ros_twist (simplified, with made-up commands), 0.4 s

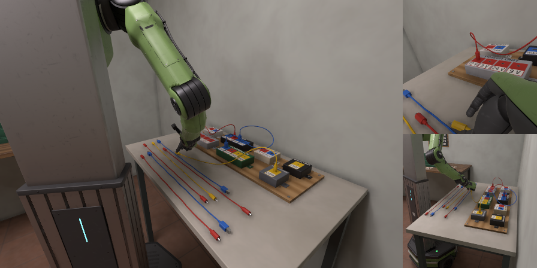R 274 -283 842, 42 53 -74, 78 -62 -1, 13, tips 15 27 125, 15 66 126, 7 44 74, -10 40 66. Base. Camera -617 -306 1258, 93 -9 -36, -11 -99 -2

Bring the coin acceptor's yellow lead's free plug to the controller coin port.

twist: {linear: {x: 0.043, y: 0.021, z: -0.031}, angular: {x: -0.01, y: -0.01, z: -0.10}}
gripper: {position: 0.013}
thumb: {thumb_x: 0.000, thumb_y: 0.000, thumb_z: 0.000}
index: {index_x: 0.000, index_y: 0.000, index_z: 0.000}
middle: {middle_x: 0.000, middle_y: 0.000, middle_z: 0.000}
ring: {ring_x: 0.000, ring_y: 0.000, ring_z: 0.000}
cmd_vel: {linear: {x: 0.000, y: 0.000}, angular: {z: 0.000}}
